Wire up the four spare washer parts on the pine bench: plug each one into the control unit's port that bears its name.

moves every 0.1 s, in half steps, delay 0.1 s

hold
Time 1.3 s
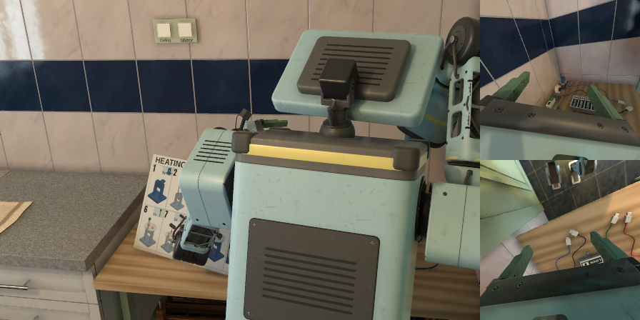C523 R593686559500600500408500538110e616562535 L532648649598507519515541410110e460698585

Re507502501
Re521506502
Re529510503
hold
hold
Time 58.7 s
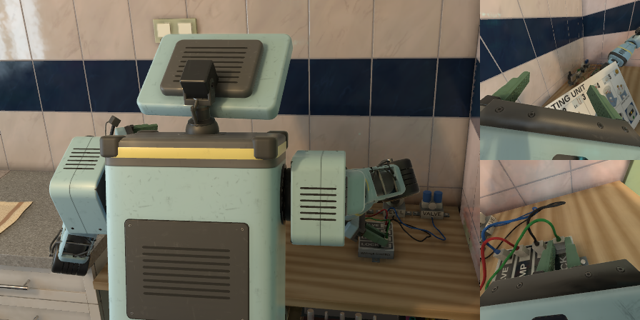C523 R598724620585549482479499402019e592655579 L435648657591507541535541415110e380698579

hold
R501518498
R501520498
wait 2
R501510498
R501500498
R501496498
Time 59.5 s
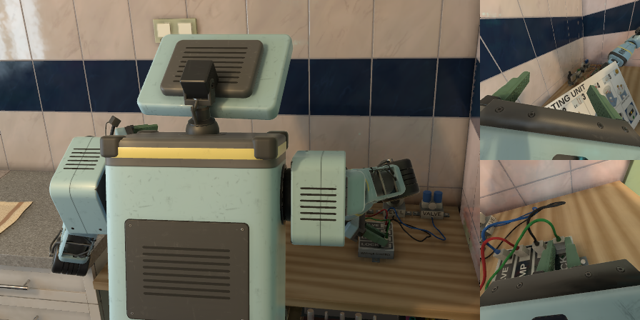C523 R598724620585549482480499402019e592655579 L436649658591507541535540415110e380698579

hold
hold
hold
R500500500
R500502500500500497511
hold
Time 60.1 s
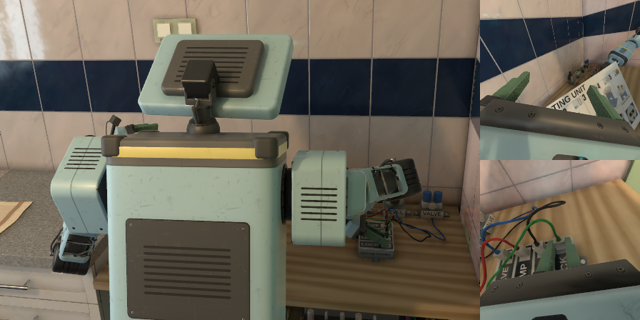C523 R598724620584551482480499402019e593654579 L436648658591507541535541416110e380698579

hold
hold
R498500499
R492496501499500504500
R485490503501500508500
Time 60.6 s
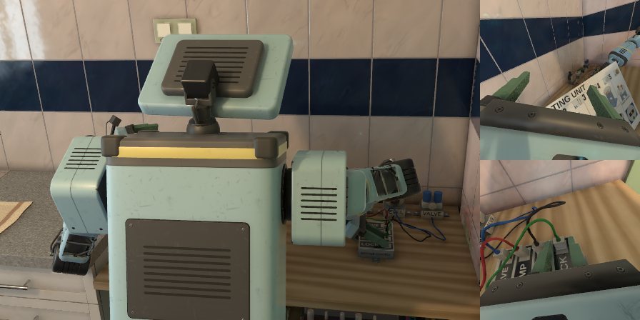C523 R598724619585550482480499402030e593654579 L436648658591507541535541415110e380698579

R472476502503500515500
R460464501505500522512
R452446498507500529500e524460487
R448434493507500532500e527446486
R451428490507500532500e527432486
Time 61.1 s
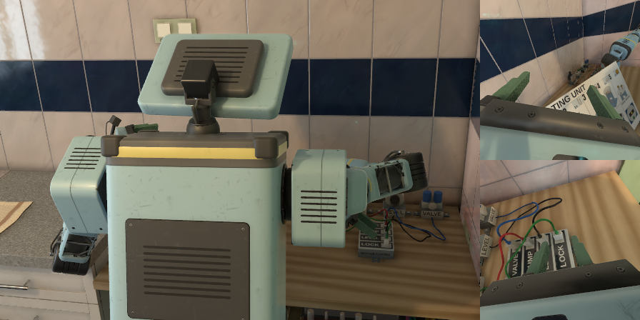C523 R587712619571569485480499402042e598645576 L436648658591507541535541416110e380698579

R456434487505500531500e522434487
R467448490503502524500e516452487
R477468493501502514500e511476491
R490486497499500507500
R497494500500500503500
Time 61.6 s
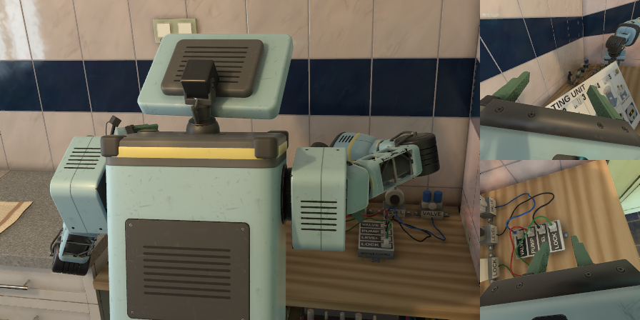C523 R579700617557581487480499402042e602635573 L436648658591507541535540415110e380698579

hold
hold
hold
hold
hold
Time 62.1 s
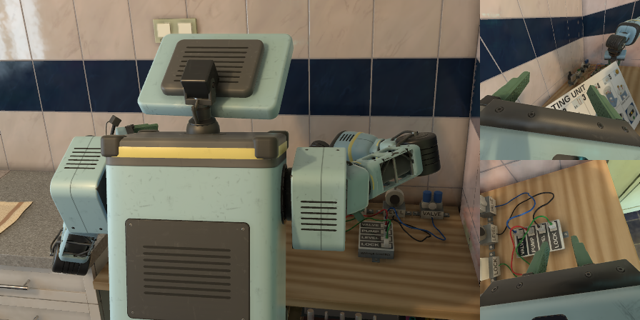C523 R579700617557581487480499402042e602635573 L436648658591507541535541415110e380698579

hold
hold
hold
hold
hold
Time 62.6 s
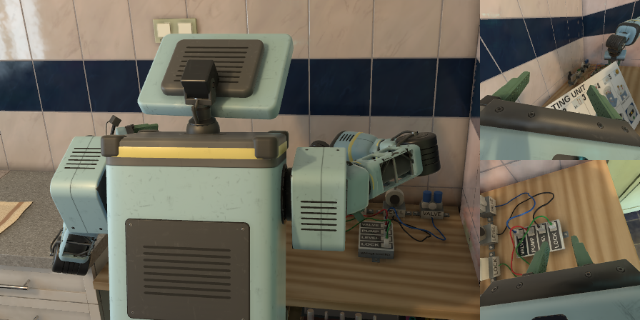C523 R579700617557581487480499402042e602635573 L436648658591507541535541415110e380698579

done
